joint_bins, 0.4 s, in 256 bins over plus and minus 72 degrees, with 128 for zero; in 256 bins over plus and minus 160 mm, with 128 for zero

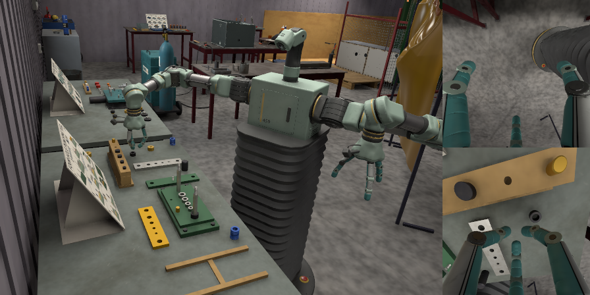R joints 98 89 -106 98 -121 99 -38, 356 -569 76, 0 0 -100, -96 -29 0, 22, tips 0 -19 147, 16 9 147, -16 10 147. L joints 123 86 -99 132 -122 134 -92, 290 402 229, 0 0 -100, 0 -100 0, 142, tips 0 82 147, 71 -41 147, -71 -41 147. Torso joints 381. Base. Camera 1349 572 753, -76 -51 -41, -58 81 7

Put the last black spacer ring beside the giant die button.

122 130 126 119 134 117 120 40 128 128 128 128 128 128 128 128 128 128 128 128 128 128 128 128 255 128 128 128 128 128 128 128 128 128 128 128 128 128
